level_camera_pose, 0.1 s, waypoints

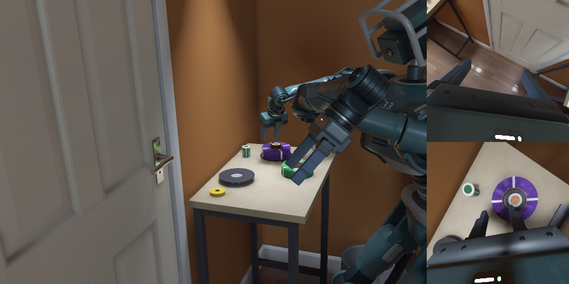R 200 616 1838, -17 92 36, 92 1 39, 44. L 139 348 828, -66 74 -6, 7 14 99, 110. Base. Camera 719, -2 32 95, 100 6 0
R550654710483592536592501539044 L535587457434574494507514599110 B500500500

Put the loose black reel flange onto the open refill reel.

R539654694479592533585501552047
